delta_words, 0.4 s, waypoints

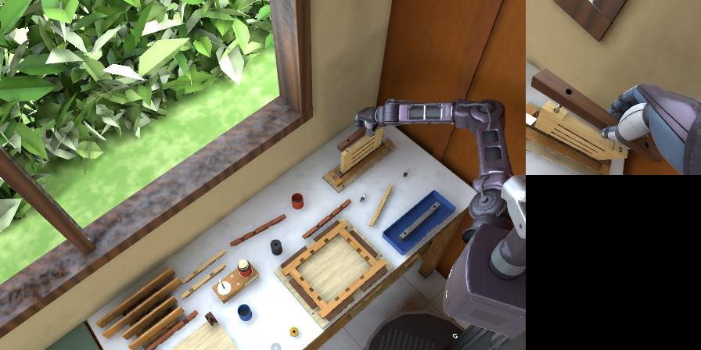R 211 1361 1010, -2 100 2, -54 -3 84, 16, tips 11 26 106, 18 53 104, 4 55 103, -8 34 55, -18 32 50. Base. Camera 2397, -9 85 53, 99 10 0

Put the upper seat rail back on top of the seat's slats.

R down 13 tipaway 0 close 15t500513497i499495499m499496498l499500499 B500500500
